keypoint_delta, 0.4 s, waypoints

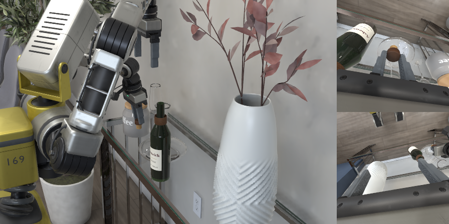R -63 390 1314, 0 100 0, -44 0 90, 110. L -104 706 1581, 16 98 9, -48 0 88, 28. Camera 1627, 0 39 92, 100 -1 0

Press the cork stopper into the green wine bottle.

R500500500 L540361469523500462482500508
